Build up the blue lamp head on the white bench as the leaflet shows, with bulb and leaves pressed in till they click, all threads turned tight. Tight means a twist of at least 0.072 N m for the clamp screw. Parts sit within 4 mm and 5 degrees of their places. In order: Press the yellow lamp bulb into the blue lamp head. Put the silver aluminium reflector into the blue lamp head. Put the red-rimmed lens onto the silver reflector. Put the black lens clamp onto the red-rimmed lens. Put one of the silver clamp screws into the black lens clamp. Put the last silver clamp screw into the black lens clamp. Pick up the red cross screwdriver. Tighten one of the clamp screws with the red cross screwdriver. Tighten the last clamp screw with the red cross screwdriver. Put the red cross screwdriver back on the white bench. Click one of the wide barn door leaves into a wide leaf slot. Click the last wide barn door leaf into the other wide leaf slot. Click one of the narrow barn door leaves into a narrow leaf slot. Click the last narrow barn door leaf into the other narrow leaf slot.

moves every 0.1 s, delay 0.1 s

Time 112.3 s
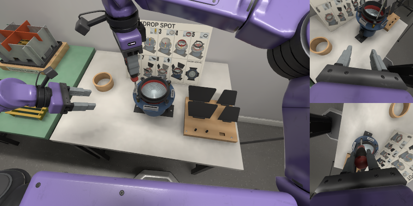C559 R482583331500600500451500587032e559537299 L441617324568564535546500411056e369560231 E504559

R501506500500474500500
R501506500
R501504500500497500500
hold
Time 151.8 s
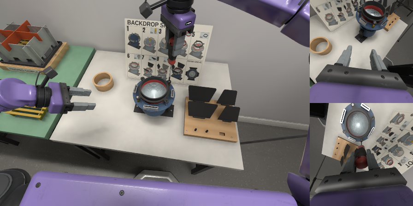C559 R514584352500600500453500588032e578538298 L441617324568564535546500411056e369560232 E504559

R501503501499568500500e501507504
R501503501499569500500
R501503501499570500500
R501503500500570500500
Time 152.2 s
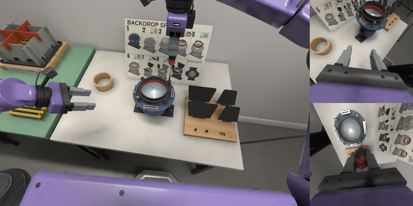C559 R514584352500600500522500597032e578539298 L441617324568564535546500411056e369560232 E504559

R501503500500570500500
R501503500500570500500
R500503501499570500500
R500503501499570500500
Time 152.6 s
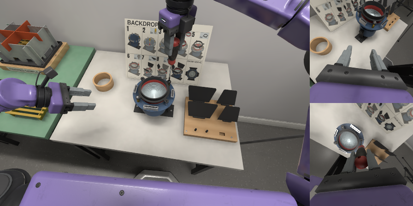C559 R514584353500600500585500553032e578540299 L441617324568564535546500411056e369560232 E504559

R501503500499570500500
R501503500500570500500
R501503500500570500500
R501503500500570500500
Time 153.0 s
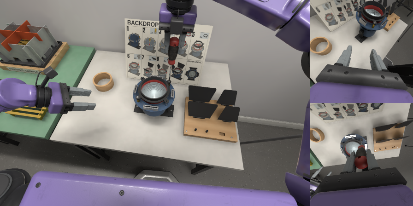C559 R515584353500600500597500478032e579542300 L441617324568564535546500411056e369560232 E504559

R501503500499570500500e502510504
R501503500499570500500
R501503500500570500500
R501503500500570500500
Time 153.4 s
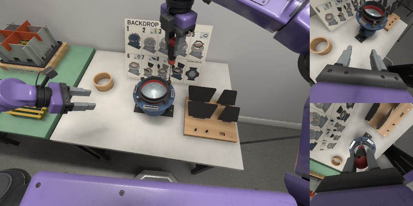C559 R515584353500600500553500415032e579544300 L441617324568564535546500411056e369560232 E504559

R501503500500570500500
R501503500500571500500
R500503500500571500500
R500503500500570500500
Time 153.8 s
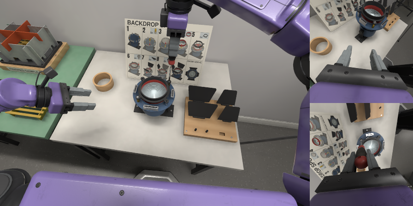C559 R515584352500600500478500402032e579546302 L441617324568564535546500411056e369560232 E504559

R500502500500566500500
R501499500500548501500
R501496500500524501500
R501495500500489500500
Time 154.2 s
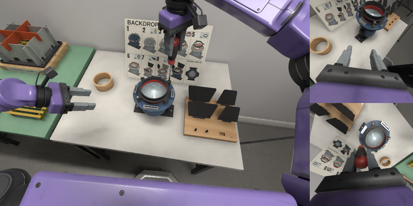C559 R515584352500600500419501442032e579549302 L441617324568564535546500411056e369560232 E504559

R501495500500460500500
R500497500500441500500
R500499500500434500500
R500500501500432500500
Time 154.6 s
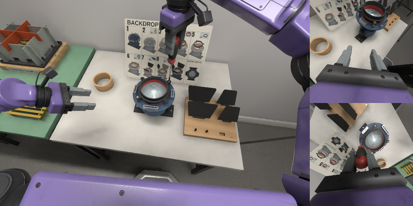C559 R515583352500600500438500421032e579547302 L441617324568564535546500411056e369560232 E504559

R501500501500432500500
R500499501500432500500
R500499500500431500500
R499499500500431500500
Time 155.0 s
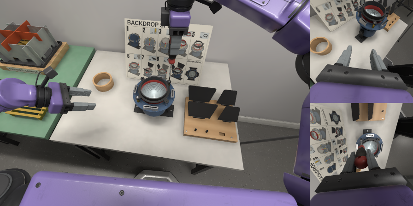C559 R515583352500600500511500401032e579544300 L441617324568564535546500411056e369560231 E504559

R500500500501431500500
R500500500501431500500
R500500500500431500500
R500499500500431500500
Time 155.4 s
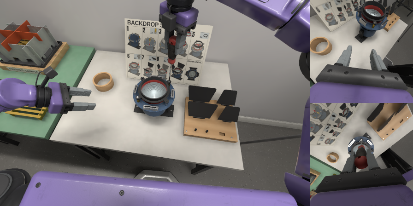C559 R515583352500600500578500437032e579542300 L441617324568564535546500411056e369560231 E504559

R499499500500432500500
R499500500500432500500
R499500500500431500500
R500499500500431500500
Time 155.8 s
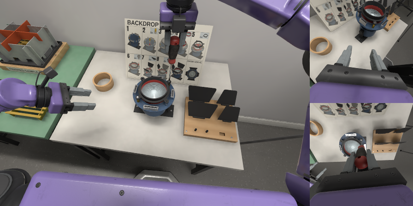C559 R514583352500600500599500510032e578540299 L441617324568564535546500411056e369560231 E504559

R500499499500431500500
R500500499500431500500
R500500499500431500500
R500500499500431500500
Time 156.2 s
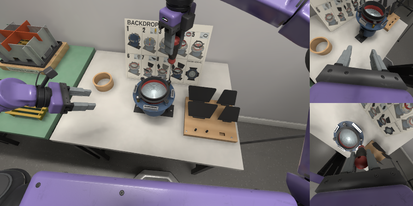C559 R514583352500600500563500578032e577539298 L441617324568564535546500411056e369560231 E504559

R500500499500431500500
R500500499500431500500
R500501499500435500500
R501503500499453500500
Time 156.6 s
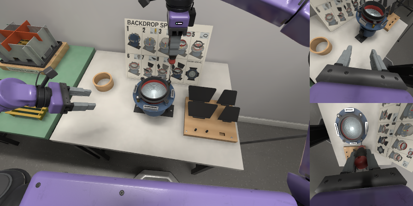C559 R514583352500600500489500599032e577538297 L441617324568564535546500411056e369560231 E504559

R501506500
hold
R500504500500498500500
hold
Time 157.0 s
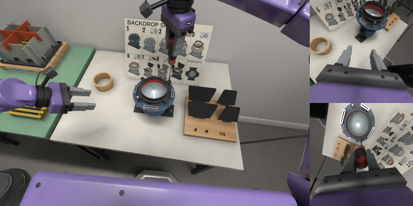C559 R514584352500600500451500587032e578538298 L441617324568564535546500411056e369560232 E504559

hold
hold
R500503500500522500500
R500503500500544500500
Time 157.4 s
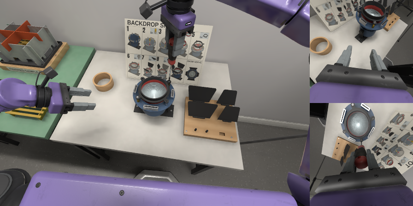C559 R514584352500600500450500587032e578538298 L441617324568564535546500411056e369560232 E504559

R500503500500562500500
R501503501499567500500e501508504
R501503501499569500500
R501503501499570500500
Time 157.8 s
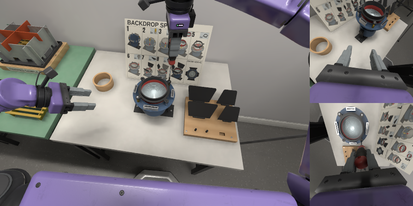C559 R514584352500600501503499600032e578538298 L441617324568564535546500411056e369560232 E504559

R501503501499570500500
R501503500500570500500
R501503500500570500500
R501503500500570500500
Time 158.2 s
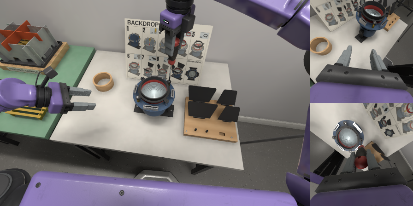C559 R514584353500600500573500569032e578540299 L441617324568564535546500411056e369560232 E504559

R501503501499570500500
R501503501499570500500
R501503500499570500500
R501503500500570500500
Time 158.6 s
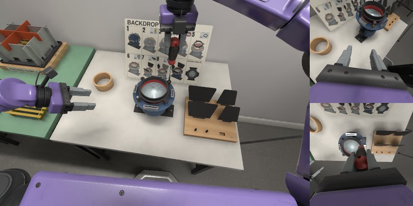C559 R515584353500600500600500497032e579542300 L441617324568564535546500411056e369560232 E504559

R501503500500570500500
R501503500500570500500
R501503500499571500500
R501503500499571500500
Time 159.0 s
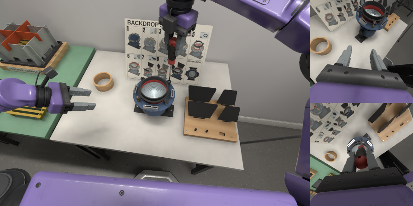C559 R515584353500600501569500428032e579543300 L441617324568564535546500411056e369560232 E504559

R501503500499570500500
R500503500500570500500
R500503500500570500500e502512504
R500503500500570500500
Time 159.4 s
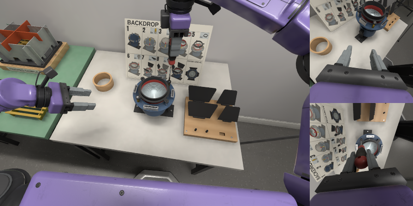C559 R515584352500600500497500400032e579545301 L441617324568564535546500411056e369560232 E504559

R501503500500570500500
R501502500500567501500
R501499500500549501500
R501496500500524500500
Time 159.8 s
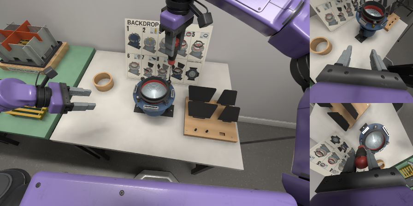C559 R515584352500600501428501431032e580548302 L441617324568564535546500411056e369560232 E504559

R501495501500489500500
R500495501500460500500
R500497500500441500500
R500499500500434500500
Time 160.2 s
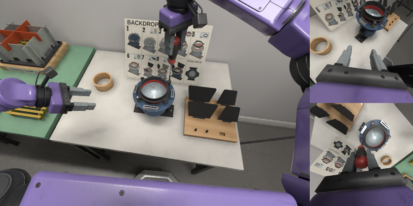C559 R515583352500600500425500434032e579548302 L441617324568564535546500411056e369560231 E504559

R501500500500432500500
R501500500500432500500
R500499500500431500500
R500499500500431500500
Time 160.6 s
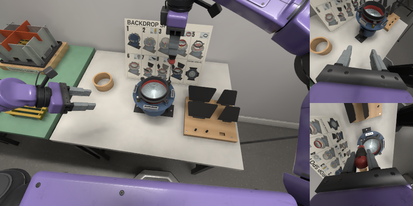C559 R515583352500600500491500400032e579545301 L441617324568564535546500411056e369560231 E504559

R499499500500431500500
R500499501501431500500
R500500501501431500500
R500500500500431500500
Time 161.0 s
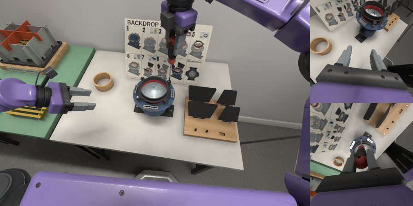C559 R515583352500600500564500423032e579543300 L441617324568564535546500411056e369560231 E504559

R500500500500432500500
R499499500500432500500
R499500500500431500500
R499499500500431500500
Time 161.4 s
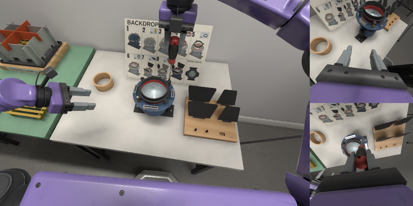C559 R515583353500600500600500491032e578541299 L441617324568564535546500411056e369560231 E504559

R500499499500431500500
R500499499500431500500
R500500499500431500500
R500500500500431500500
